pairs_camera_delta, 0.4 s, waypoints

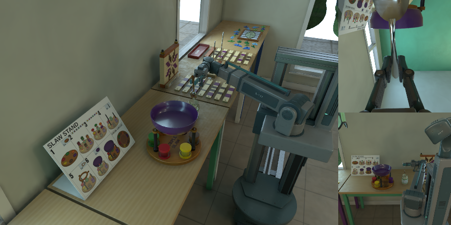R 140 -176 1473, -45 57 -68, 89 26 -37, 12. Base. Camera 971, 0 -82 -58

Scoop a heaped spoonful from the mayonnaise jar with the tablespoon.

position x=-1 y=+10 z=+5 rotation rx=-0.1 ry=+0.0 rz=+0.1 grip=-12 | base forward=+0 left=+0 turn_left=+0.0
